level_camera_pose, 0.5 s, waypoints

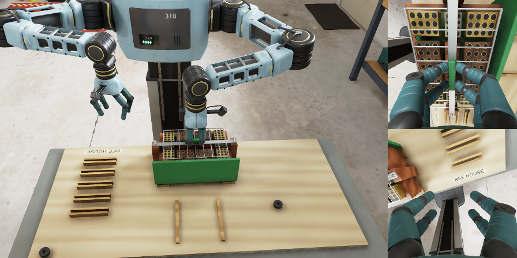R -251 638 789, 1 100 0, -97 1 25, 59, tips 19 -38 131, 19 38 131, -19 37 131, -19 -37 131. L 6 698 719, -1 100 2, 6 2 -100, 7, tips 19 11 130, 19 -12 130, -19 -12 130, -19 11 130. Base. Camera 1681, 0 67 74, 100 0 0
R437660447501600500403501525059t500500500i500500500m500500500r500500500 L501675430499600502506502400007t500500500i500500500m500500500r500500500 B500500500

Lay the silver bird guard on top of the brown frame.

R437660447500600500403500525060 L506664426499600502506502400058t500526501i500475500m500475500r500527500
